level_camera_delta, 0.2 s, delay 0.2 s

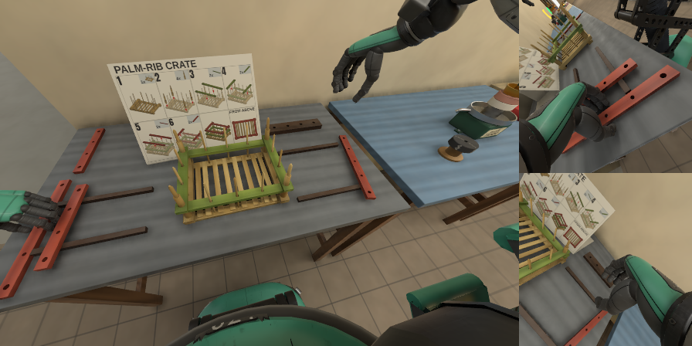R 221 200 420, 0 100 0, -55 0 84, 40, tips 14 19 124, 21 74 125, 4 74 125, -12 75 122, -28 77 109. L -556 452 167, 0 100 0, -98 0 -19, 41, tips 14 -19 124, 21 -74 125, 4 -75 125, -13 -75 122, -28 -77 110. Base. Head -14 44. Camera 466, 2 78 62, 100 -3 0

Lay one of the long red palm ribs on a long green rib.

R500500500500500500501t500500500i500500500m500500500r500500500l500500500 L499501500500500500491t502490499i500504499m500502500r500504500l500504500
